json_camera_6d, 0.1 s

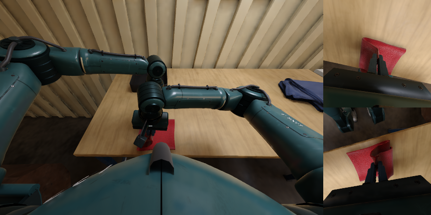R -43 99 429, -8 59 80, -100 -7 -5, 8. L -37 15 503, -7 73 68, 100 7 3, 5. Base. Head 0 48. Camera 1288, 0 -67 -74
{"right": {"position": [-0.043, 0.099, 0.429], "rotation": [-0.028, 0.805, -0.592, -0.996, -0.070, -0.047], "gripper": 0.008}, "left": {"position": [-0.037, 0.015, 0.503], "rotation": [0.021, -0.681, 0.732, 0.997, 0.068, 0.034], "gripper": 0.005}, "base": [0.000, 0.000, 0.000], "head": [-0.002, 0.839]}

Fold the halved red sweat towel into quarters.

{"right": {"position": [-0.028, 0.107, 0.436], "rotation": [-0.026, 0.804, -0.594, -0.988, -0.110, -0.105], "gripper": 0.005}, "left": {"position": [-0.020, 0.023, 0.511], "rotation": [0.024, -0.680, 0.733, 0.989, 0.121, 0.080], "gripper": 0.000}, "base": [0.000, 0.000, 0.000], "head": [-0.002, 0.838]}
